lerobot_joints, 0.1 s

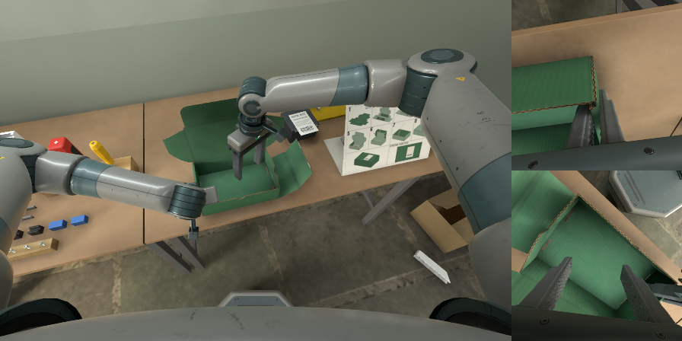R joints 82 15 -102 98 83 -73 37, 541 23 135, -5 8 -100, -72 68 9, 76. L joints 62 37 -110 127 22 -89 117, 488 187 36, 48 13 -87, -25 97 1, 8. Torso joints 805. Base. Head 0 56. Camera 127 0 738, 55 0 -83, 0 -100 0
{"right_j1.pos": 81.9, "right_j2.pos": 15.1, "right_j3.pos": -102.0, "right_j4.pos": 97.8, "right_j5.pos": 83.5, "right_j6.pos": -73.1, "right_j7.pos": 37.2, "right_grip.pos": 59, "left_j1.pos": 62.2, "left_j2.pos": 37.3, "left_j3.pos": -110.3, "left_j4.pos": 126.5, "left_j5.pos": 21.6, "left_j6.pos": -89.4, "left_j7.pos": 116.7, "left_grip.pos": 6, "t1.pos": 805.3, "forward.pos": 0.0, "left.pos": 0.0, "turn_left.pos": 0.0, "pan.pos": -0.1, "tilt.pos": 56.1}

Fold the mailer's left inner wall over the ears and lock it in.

{"right_j1.pos": 80.1, "right_j2.pos": 8.4, "right_j3.pos": -100.0, "right_j4.pos": 92.1, "right_j5.pos": 82.5, "right_j6.pos": -72.2, "right_j7.pos": 60.3, "right_grip.pos": 59, "left_j1.pos": 62.2, "left_j2.pos": 37.5, "left_j3.pos": -110.3, "left_j4.pos": 126.7, "left_j5.pos": 21.2, "left_j6.pos": -89.2, "left_j7.pos": 116.8, "left_grip.pos": 0, "t1.pos": 804.8, "forward.pos": 0.0, "left.pos": -0.1, "turn_left.pos": 0.0, "pan.pos": -0.1, "tilt.pos": 56.0}
